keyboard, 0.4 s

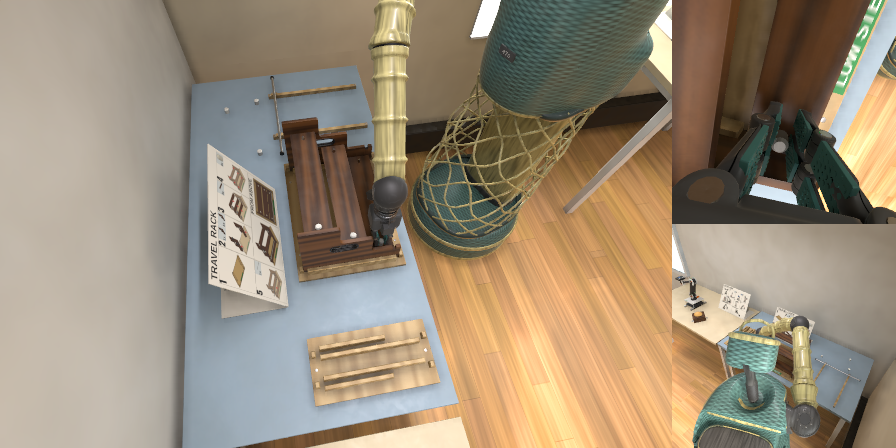R 130 984 519, 0 100 0, 99 0 17, 16. Base. Camera 1059, 0 87 49, 100 0 0

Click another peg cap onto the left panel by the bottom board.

> f11 x9
